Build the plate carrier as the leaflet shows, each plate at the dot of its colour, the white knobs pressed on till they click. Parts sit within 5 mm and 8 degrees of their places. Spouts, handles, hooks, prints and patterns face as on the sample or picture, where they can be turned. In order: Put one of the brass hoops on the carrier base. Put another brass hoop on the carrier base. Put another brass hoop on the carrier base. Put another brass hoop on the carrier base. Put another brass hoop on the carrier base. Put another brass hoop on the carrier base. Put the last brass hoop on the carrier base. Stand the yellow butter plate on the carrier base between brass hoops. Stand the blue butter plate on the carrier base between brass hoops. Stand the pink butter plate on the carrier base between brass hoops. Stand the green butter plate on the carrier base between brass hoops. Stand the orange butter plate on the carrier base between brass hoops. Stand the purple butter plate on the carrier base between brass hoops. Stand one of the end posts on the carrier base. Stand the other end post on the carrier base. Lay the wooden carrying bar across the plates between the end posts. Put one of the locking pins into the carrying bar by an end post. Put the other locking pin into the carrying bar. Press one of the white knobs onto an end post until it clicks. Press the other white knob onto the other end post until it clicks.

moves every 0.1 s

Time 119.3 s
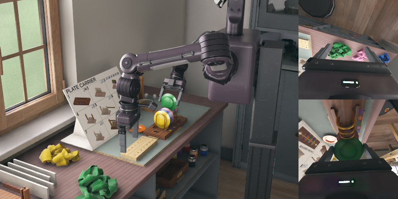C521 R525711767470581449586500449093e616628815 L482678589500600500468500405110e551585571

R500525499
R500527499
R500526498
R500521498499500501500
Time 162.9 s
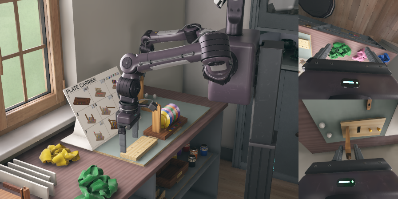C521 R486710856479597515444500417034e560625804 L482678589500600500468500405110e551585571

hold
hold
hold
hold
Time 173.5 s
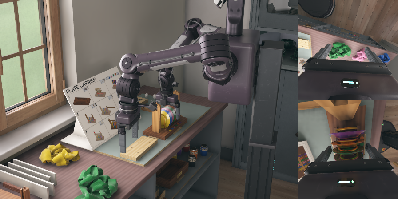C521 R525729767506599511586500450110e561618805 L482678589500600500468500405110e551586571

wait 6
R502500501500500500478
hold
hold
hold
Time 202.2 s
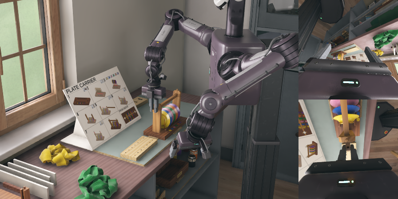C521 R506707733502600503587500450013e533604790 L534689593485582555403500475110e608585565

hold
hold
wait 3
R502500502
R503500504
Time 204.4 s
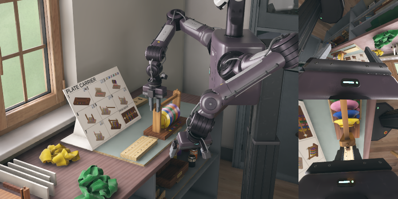C521 R507707736502600502586500450026e535604793 L534689593485582555403500475110e608585565

R501492501
R501485502
R500477504e509489504
R498471510500501500500e514487507
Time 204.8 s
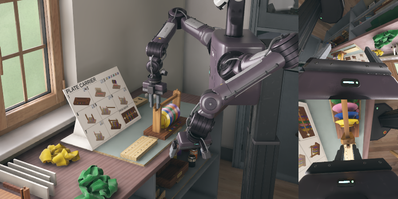C521 R507701737502600502586500450026e538602794 L534689593485582555403500475110e608585566

R493471520499503501500e521492513
R488477530499504501500
R484487540499505501500
R481495546498506502500
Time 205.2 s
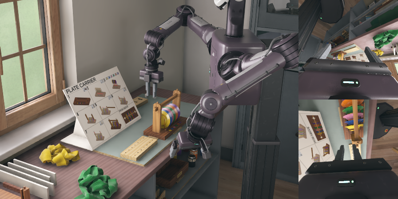C521 R502691749500600501583500445026e548601801 L534689593485582555403500475110e608585565

R480500549498506502500
R480501551499506502500e518509511
R479501550499507503500e515506508
R479501549498507503500e511507506
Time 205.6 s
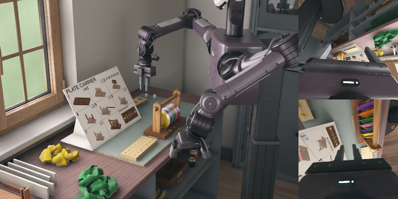C521 R493692771497600498577501437026e557606807 L534689593485582555403500475110e608585565

R479502549498506502500e505505503
R479502550499506502500e501502501
R479501550499507502500
R479502549498507502500
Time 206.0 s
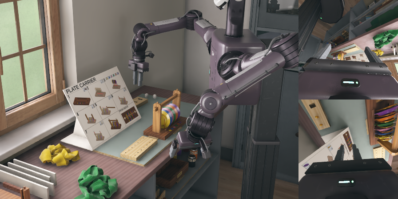C521 R483693794494600495571500429026e559608808 L534689593485582555403500475110e608585565

R480505547498506503500
R481509546499506502500e483506494
R482517542499506502500e477513492
R484526537499505502500e477515491
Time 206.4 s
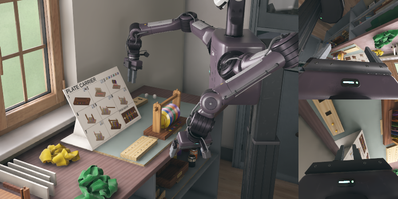C521 R475697814491599492564500423026e552611805 L534689593485582555403500475110e608585565

R487536530499504502500e477521490
R489543523499503501500e475527488 Le497499499
R493547516500502501500e477530487
R496547510500502501500
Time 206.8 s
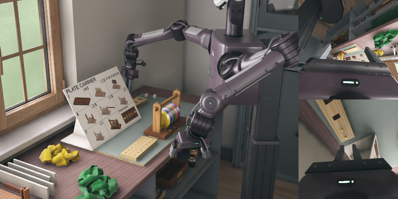C521 R469716826489599491560500420026e541621800 L534689593485582555403500475110e608585566

R498540505
R499529503500501501500
R500515501
hold
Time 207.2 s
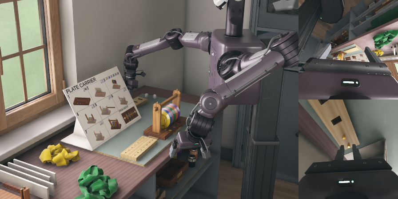C521 R469729828489599491559500419026e536630796 L534689593485582555403500475110e608585566

R501499499
hold
hold
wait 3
R502498499
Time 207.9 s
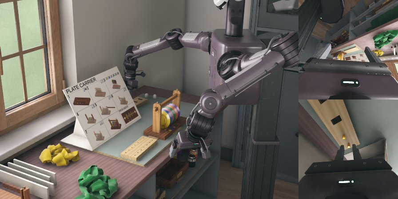C521 R469729828488599491559500419026e536630796 L534689593485582555403500475110e608585566

hold
R501499499
hold
hold
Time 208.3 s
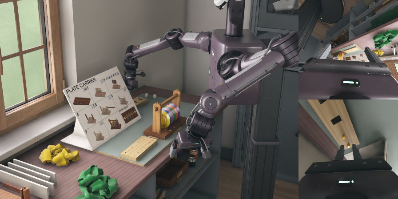C521 R469729827488599491559500419026e537630796 L534689593485582555403500475110e608585566

hold
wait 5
R502504499
R502509498501500499500
R502512498
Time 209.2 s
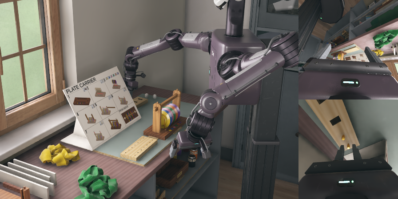C521 R469731827489599492559500419026e536631796 L534689593485582555403500475110e608585566

R501512499
R501508500
hold
R502499499
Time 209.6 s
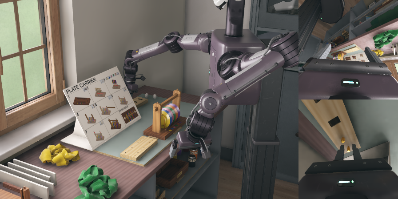C521 R469735827489599492559500419026e534634794 L534689593485582555403500475110e608585566

R502499499500500500474
hold
R501499499
hold
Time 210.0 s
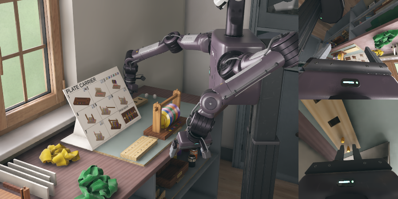C521 R469735827489599492559500419022e534634794 L534689593485582555403500475110e608585566

hold
hold
hold
hold
R502493499
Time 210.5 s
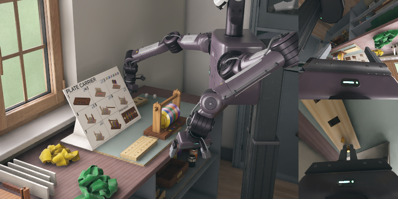C521 R469735827489599492559500419009e534634794 L534689593485582555403500475110e608585566

R502487499
R501481499
R502476499500499500500
R502469498500497501500
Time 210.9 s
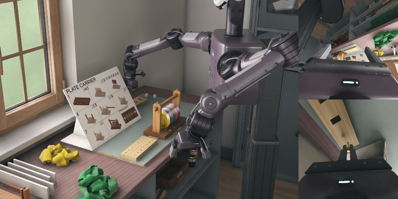C521 R469728827489599492559500419009e537629797 L534689593485582555403500475110e608585566

R503463496501495501500
R505456492501492500500
R506451488502488500500
R508452483503482500500e514474507
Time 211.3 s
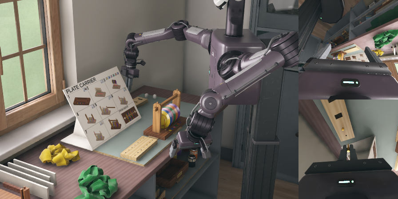C521 R470709824489599493569502428009e545619802 L534689593485582555403500475110e608585566

R511456478503476500500
R513466473504471500500
R515476470505467500500
R515486468505464499500
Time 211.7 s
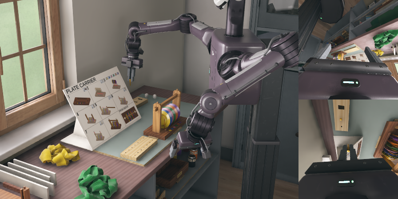C521 R475694812491600495593506464009e553611806 L534689593485582555403500475110e607585565

R515493467504463499500
R515496466504463499500
R516496466504463499500e505495501
R516496467503462499500e503494500
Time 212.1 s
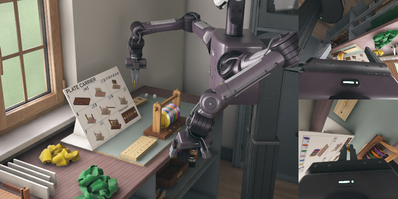C521 R481691797495600499598505521009e557610807 L534689593485582555403500475110e607585565

R516496467503462498500e500495499
R516496467503463498500e496494497
R515496466503463498500
R515496466503462498500
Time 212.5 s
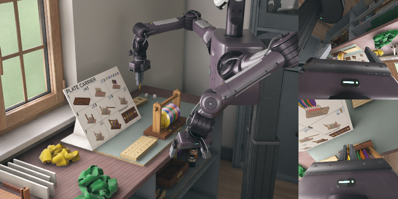C521 R488690782498600502570500572009e556607807 L534689593485582555403500475110e608585566

R516496466502462497500
R516496467502463496500
R516496467502463496500e488489492
R516496466501462496500e487481488
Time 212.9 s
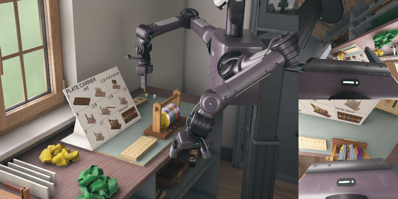C521 R494688767501600505518494598009e552604804 L534689593485582555403500475110e608585566

R515496467501462496500e486479486
R516496467501463496500e484484485
R516496467500463495500e483487485
R516496467500463494500e482487483
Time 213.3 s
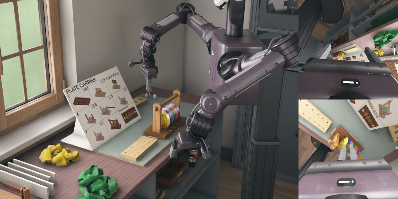C521 R501687752504600508460494592009e546596798 L534689593485582555403500475110e607585566

R515497468500463495500e483479477
R513500470500466495500e484479476
R512503475500471495500e484488479
R509508482499480497500e487497486
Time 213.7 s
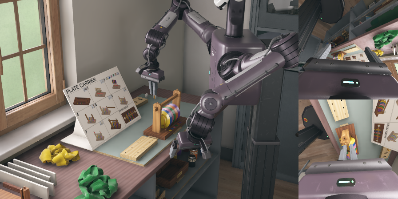C521 R506687739507599512420498559009e538589788 L534689593485582555403500475110e608585566

R506511491499489498500
R503511497499495499500
R501509500
R501505501
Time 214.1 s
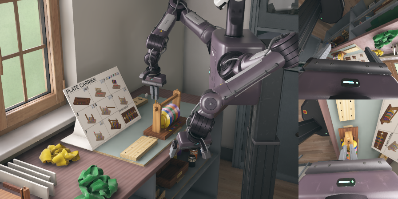C521 R507692736507599512414500550009e535590786 L534689593485582555403500475110e608585566

hold
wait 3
L501499501
R501500502
R501500503
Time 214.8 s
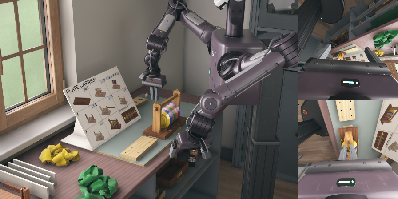C521 R507692736507599511414500551009e535590786 L534689593485582555403500475110e608585566

hold
hold
hold
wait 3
R501505500501500500500
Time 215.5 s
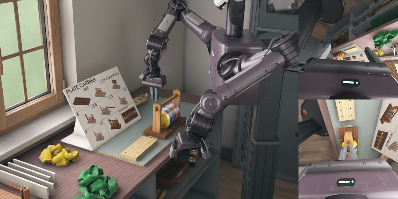C521 R507692736507599512414500551009e535590786 L534689593485582555403500475110e608585566

R500511500
R500511501501499500500
R501509501
R501506501
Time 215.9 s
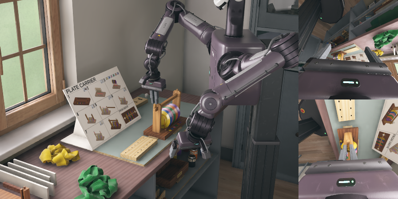C521 R507697736507599513413500550009e532592784 L534689593485582555403500475110e608585566

R501504501
R501504501
R501504501
R501503501
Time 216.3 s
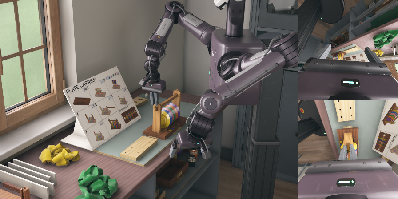C521 R507699736507599513413500550009e531593784 L534689593485582555403500475110e608585566

hold
hold
hold
R501503501
R501507501
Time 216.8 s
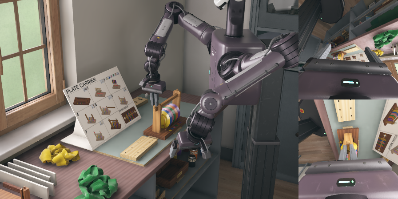C521 R507700736507599513413500550009e531594784 L534689593485582555403500475110e608585566

R501510501
R501511501
R501510501
R501509501
